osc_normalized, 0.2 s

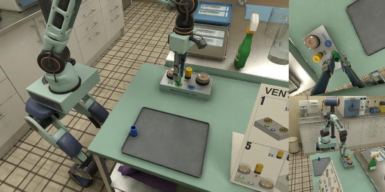R 525 165 966, 0 -1 -100, -14 -99 1, 20. Base. Camera 691 -461 1452, -34 64 -69, 90 44 -3

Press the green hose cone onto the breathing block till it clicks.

[0.004, 0.058, -0.014, 0.000, -0.001, 0.005, 1.00, 0.000, 0.000, 0.000]
